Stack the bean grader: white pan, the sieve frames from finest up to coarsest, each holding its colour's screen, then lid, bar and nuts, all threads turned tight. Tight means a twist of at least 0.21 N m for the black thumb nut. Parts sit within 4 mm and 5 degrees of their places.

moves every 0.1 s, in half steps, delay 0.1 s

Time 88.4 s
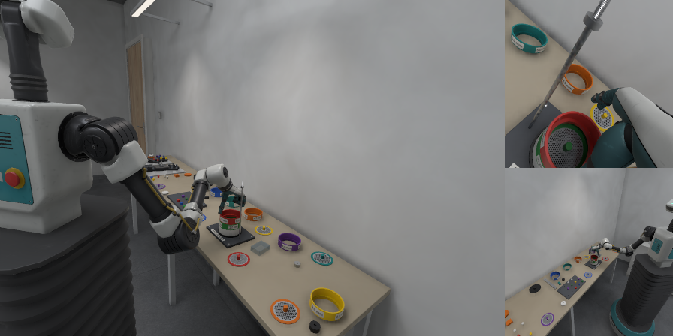C515 R482617509497600508569497572096t516481620i522614621m504613625r490543556l478542551e448598415

hold
R482494485500506500500t499518504i502480505m502481501r500498510l501497509
R464492467498512500500
R448492444498520500500i501481503
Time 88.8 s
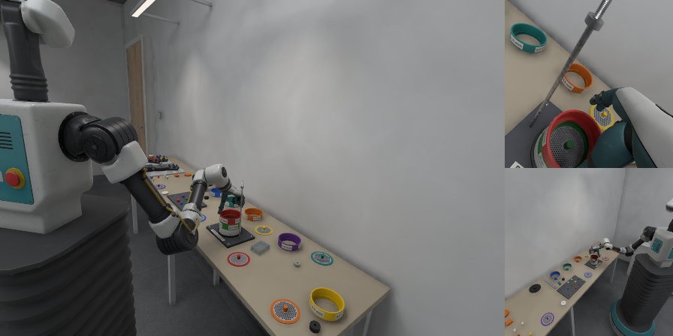C515 R479616506497600507572497569091t515493624i523598625m506598626r490540564l479539558e446600413

R444492427496524499500t500511501i500488500m501489500
R453496418496528501500i500489500m500489500
R469500419496528501500i500489500m500488500
R491508426496526501500t500503498i500488500m500488500
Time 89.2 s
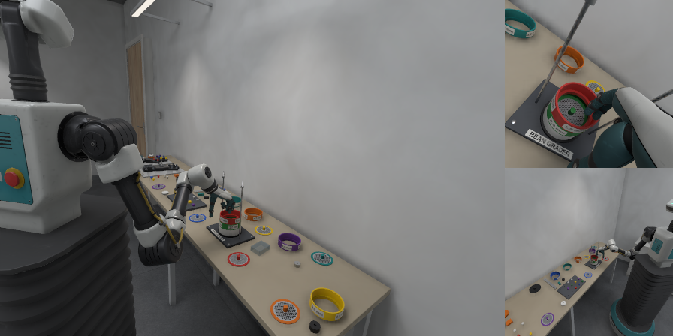C515 R470616493498600506582498557067t515504626i524585626m506587626r490541566l479539560e438604407

R508514430496526501500t500508500i500488500m500488500
R530524432496528499500t500510500i500489500m500487500
R551532431496530499500t500511500i500494500m500494500
R566538435494530499500t500510500i500496500m500495500
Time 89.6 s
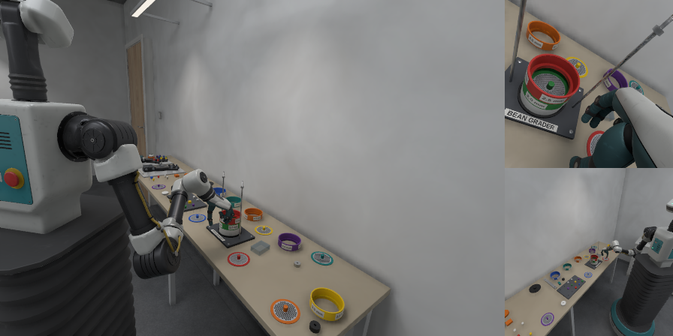C515 R476621476499600504593500537042t515514625i524570626m506571626r490541566l479539560e445601389

R573540442496530499500t500511500
R575542446496528499500t500502499i500497499m500496499l500500499
R570540450496526499500t501510498i499494499m500494498r500500498l500501498
R550536463496520499500t500504499i500499499m500499499r500499500l500501500
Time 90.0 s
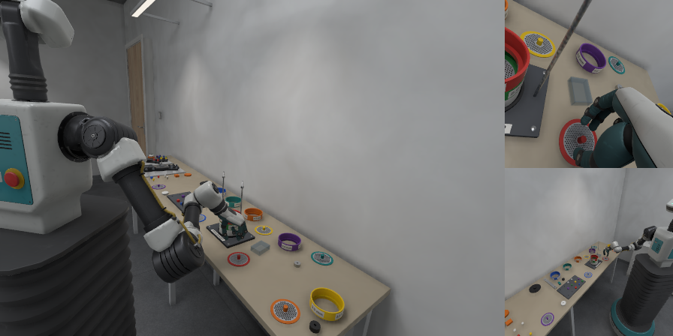C515 R490629465499600501598500520031t515521624i523567625m506567625r490541566l479539559e459590380

R529532478498514498500t501510498i500497499m500497499r500500498l500500499
R511520492t500499501i501504501m500503501r500500501l500500501
Rm500503501
hold
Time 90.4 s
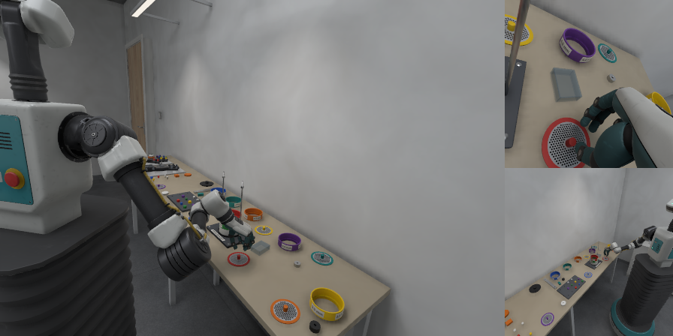C515 R496635461500600501599500511024t516528624i524566625m506566625r490540565l478539559e463586376

Ri500501500
hold
hold
R498498502
hold
R497498504
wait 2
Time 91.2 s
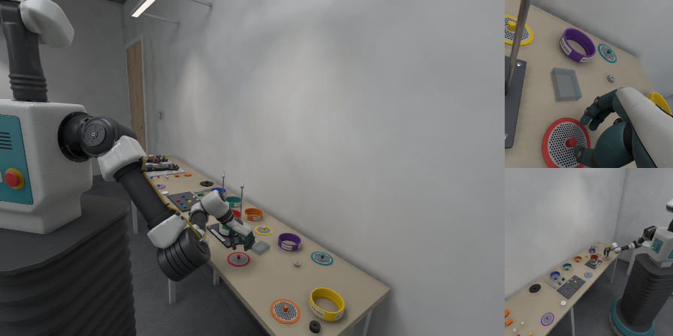C515 R496635461500600501599500511028t515525624i524568625m506568625r490540566l478539560e462586377

hold
R496510499
R496522499
R496536499
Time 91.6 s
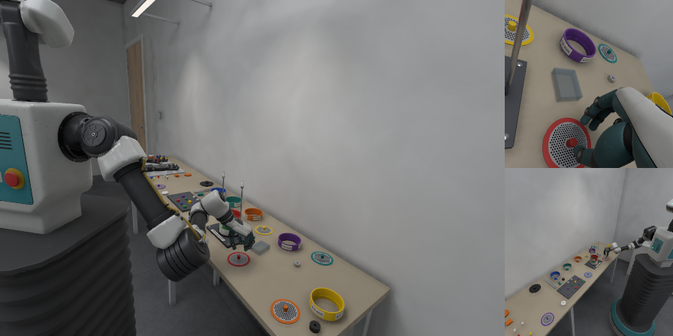C515 R495636461500600501599500511028t515525624i524568625m506568625r490540566l478539560e462587377

R496540501
R498534502
R498522502
R498510500
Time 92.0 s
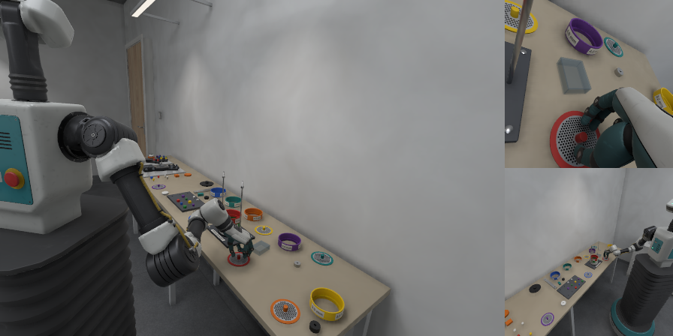C515 R495644461500600500599500512028t515525624i524568625m506568625r490540566l478539560e455592378

R498502500
hold
hold
hold
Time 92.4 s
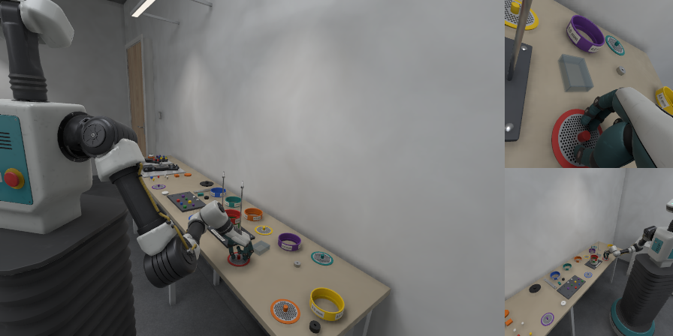C515 R495645460500600501599500512028t515525624i524568625m506568625r490540566l478539560e454593378

Rt500505500i500495500m500495500
hold
Rt500505500i500495500m500495500
Rt500505500i500495500m500495500
Ri500495500m500495500
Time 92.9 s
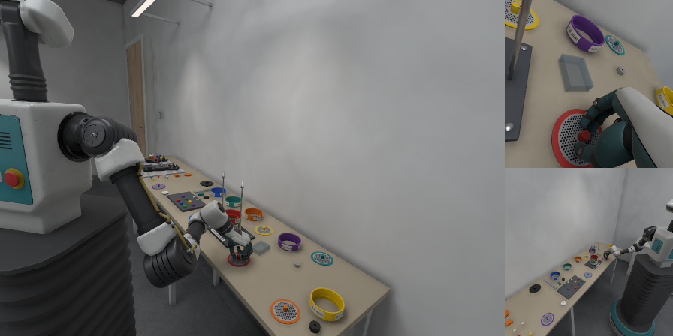C515 R495645460500600501599500511017t516530625i524562625m506562625r490540566l478539560e454592378

Rt499505500i500495500m500495500
Rt499505500i500495500m500495500
Rt500505500i500495500m500495500
Rt500501500m500495500
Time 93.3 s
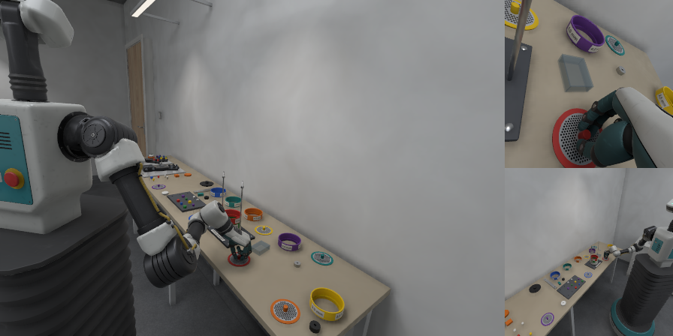C515 R495645460500600501599500512009t515534625i524558626m506557626r490540566l478539560e454592378

Rt500505498i499498499m500498499
Rt501510496i499496498m500497497r500500498l501500498
Rt501515495i498495498m500496497r500500497
R498496502t501513496l501500497
Rm500494497r500500497
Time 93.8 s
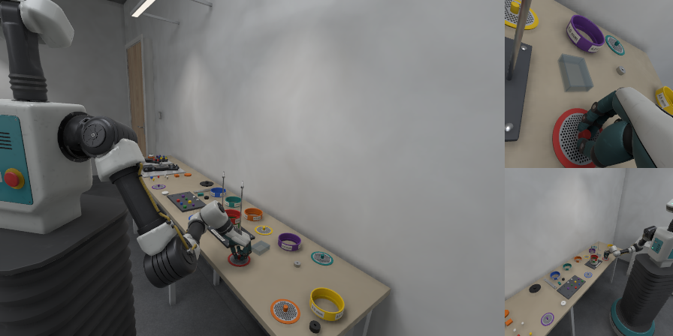C515 R495645460500600501599500511006t515536624i524557626m506556625r490540564l479539558e454593378

R498482502i499493497r500500497l500500498
R498462502r500500497l500500498
R497444504
R495436505498498500500i499494498r500500497l500501498
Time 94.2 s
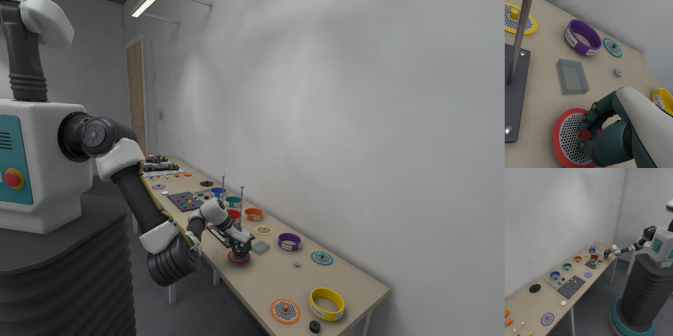C515 R495639461500600501599500511006t515536624i524556625m507556625r490540560l479539555e459589377

R481434519498494500500
R458438540500486500500r500501497l500501498
R439438558500480500500
R431438569500476500500l500501498
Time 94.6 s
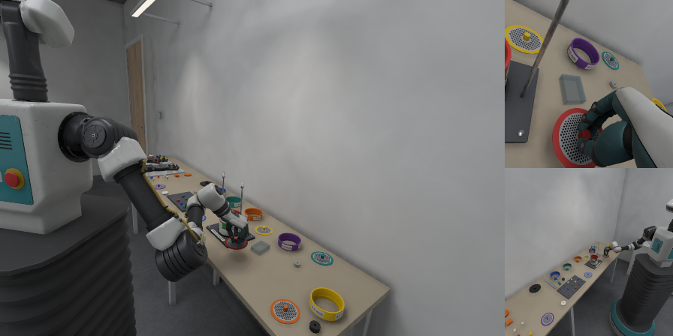C515 R488627467500600500598500520006t515536624i525556625m507556625r491541557l479541553e457592382

R432442575498474500500t502512496r499501499
R440448578498474500500
R453458584500476500500
R467466590500476500500i498494498r500502499
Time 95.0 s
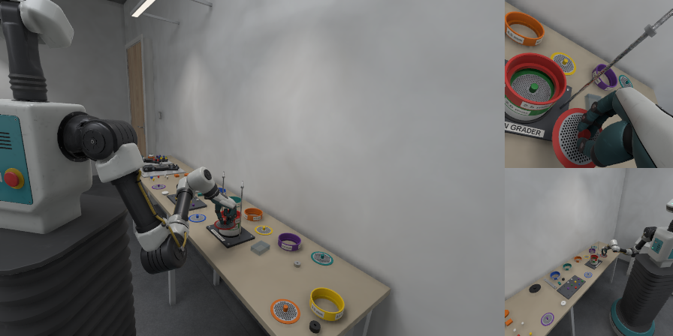C515 R477617481500600500594500535006t516536624i525556625m507556625r490542556l478541551e444602398

R485476591500476500500
R501482589500478500500
R517488579500480500500
R531492565500480500500
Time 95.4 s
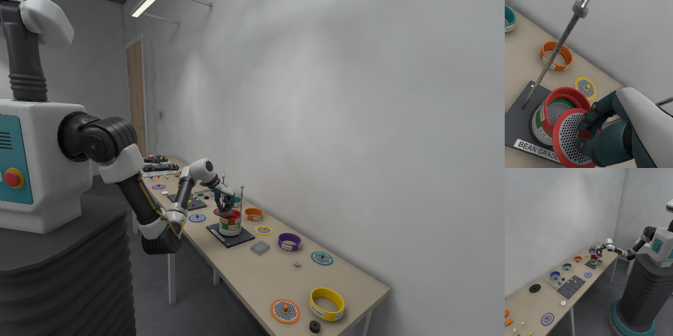C515 R475613500500600499587500550006t516536624i524557625m507556625r490543556l478541551e436603418

R536498548502482500500
R530508529502488500500
R518516515502494500500
R505522505
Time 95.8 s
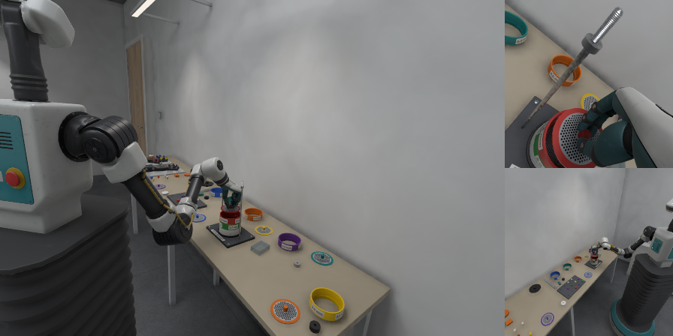C515 R482615509500600499580501559006t516536624i524557625m507556625r490543556l478541551e441599425

R498520498
R496510497500500498500
hold
hold
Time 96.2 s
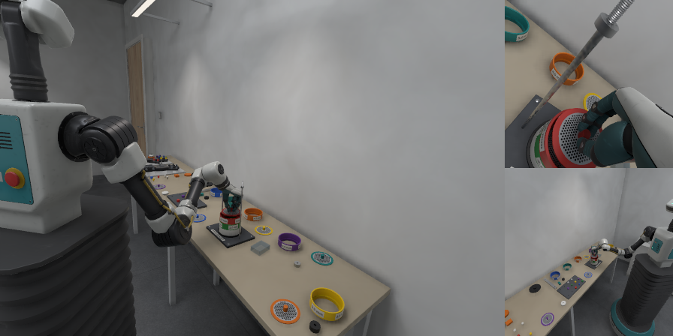C515 R482618509500600499580500560006t516536624i524557625m507556625r490543556l478541551e441599423

hold
hold
R498496498
R499496496
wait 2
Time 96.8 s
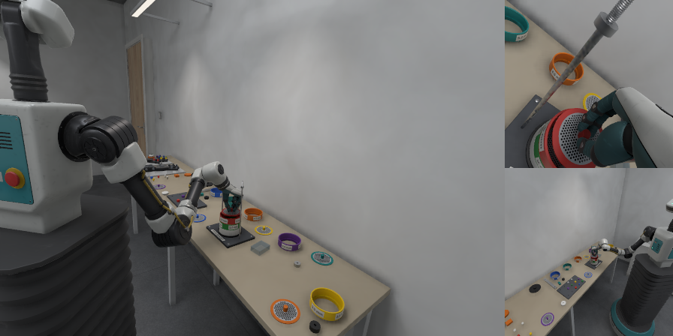C515 R482618509500600499580500560006t516536624i524557625m507556625r490543556l478541551e441600423

hold
R494500497502500498500
R494504497
R494514497502500498500
R496522497
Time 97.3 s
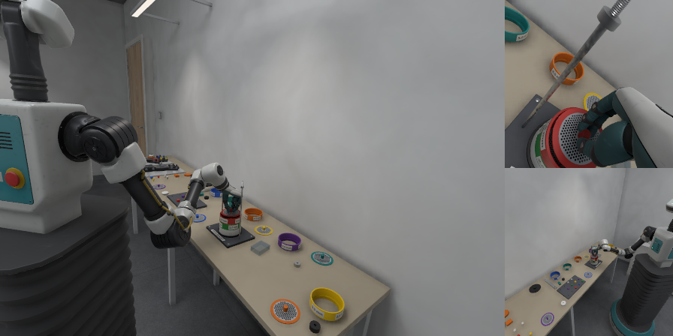C515 R482619509501600501580499560006t516536624i524557625m507556625r490543556l478541551e440600422

R496528497
R498528500
R498522500
R498514498
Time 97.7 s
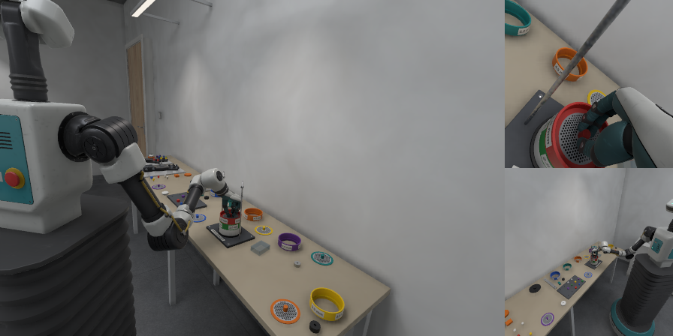C515 R482625509501600501580499560006t516536624i524557625m507556625r490543556l478541551e439601420

R498504498
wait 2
R498496500t500509497i499495498m499496498
R498492500t500503499i500498499m500499499
R498476500t500499500i500501500m500501500
